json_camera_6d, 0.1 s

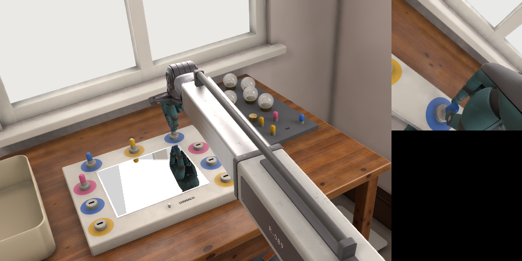R -70 -16 1344, 12 85 52, -41 -44 80, 0, tips 15 36 122, 16 61 122, 7 32 70, -8 29 64, -17 31 56. Base. Camera 1566, -10 -84 -54
{"arm": {"position": [-0.070, -0.016, 1.344], "rotation": [-0.905, 0.306, -0.296, -0.410, -0.435, 0.802], "gripper": 0.000, "thumb": [0.015, 0.036, 0.122], "index": [0.016, 0.061, 0.122], "middle": [0.007, 0.032, 0.070], "ring": [-0.008, 0.029, 0.064], "little": [-0.017, 0.031, 0.056]}, "base": [0.000, 0.000, 0.000]}

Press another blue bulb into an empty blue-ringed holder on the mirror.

{"arm": {"position": [-0.070, -0.015, 1.344], "rotation": [-0.905, 0.306, -0.296, -0.410, -0.436, 0.802], "gripper": 0.000, "thumb": [0.017, 0.049, 0.117], "index": [0.018, 0.049, 0.119], "middle": [0.007, 0.032, 0.070], "ring": [-0.008, 0.029, 0.063], "little": [-0.017, 0.031, 0.057]}, "base": [0.000, 0.000, 0.000]}
